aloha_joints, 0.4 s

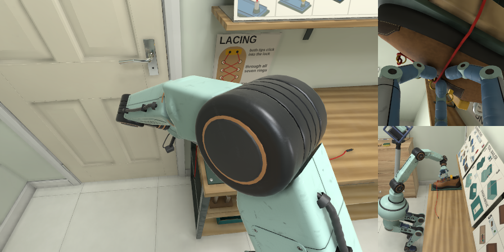R joints -37 26 87 -55 102 55, 454 101 898, 5 -89 -46, 99 0 11, 16, tips 0 -16 133, 14 8 133, -13 8 132. Torso joints 60. Base. Head -5 46. Camera 92 203 1305, 70 -6 -72, -8 -100 0
[-0.653, 0.458, 1.513, -0.958, 1.781, 0.963, 0.11, 0.000, -0.016, 0.133, 0.014, 0.008, 0.133, -0.013, 0.008, 0.132, 0.060, 0.000, 0.000, 0.000, -0.082, 0.799]

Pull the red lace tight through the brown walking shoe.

[-0.653, 0.457, 1.514, -0.958, 1.781, 0.963, 0.04, 0.000, -0.010, 0.133, 0.009, 0.005, 0.133, -0.009, 0.006, 0.133, 0.060, 0.000, 0.000, 0.000, -0.085, 0.799]
